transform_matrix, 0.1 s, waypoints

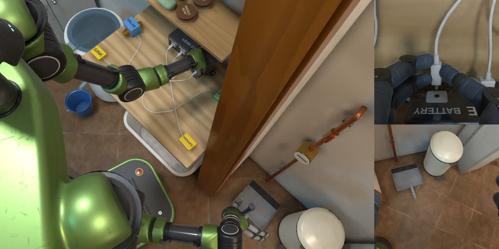R 438 -381 142, 59 -26 -76, 0 -95 32, 126, tips 0 -75 146, 12 74 147, -12 74 147. L 593 290 48, 0 0 -100, -18 98 0, 6, tips 0 12 144, 12 -12 146, -12 -11 146. Base. Camera 180 -324 1271, 19 31 -93, 87 -49 2
right matrix: 0.807 -0.003 0.591 0.438 0.185 -0.948 -0.258 -0.381 0.561 0.317 -0.765 0.142; gripper: 0.126; thumb: 0.000 -0.075 0.146; index: 0.012 0.074 0.147; middle: -0.012 0.074 0.147
left matrix: -0.984 -0.180 -0.002 0.593 -0.180 0.984 -0.003 0.290 0.002 -0.003 -1.000 0.048; gripper: 0.006; thumb: 0.000 0.012 0.144; index: 0.012 -0.012 0.146; middle: -0.012 -0.011 0.146
base: 0.000 0.000 0.000

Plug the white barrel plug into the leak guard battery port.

right matrix: 0.802 0.002 0.598 0.438 0.192 -0.948 -0.255 -0.381 0.566 0.319 -0.760 0.142
left matrix: -0.983 -0.183 0.001 0.607 -0.183 0.983 -0.003 0.294 -0.001 -0.003 -1.000 0.046; gripper: 0.000; thumb: 0.000 -0.001 0.139; index: 0.012 0.000 0.141; middle: -0.012 0.000 0.141
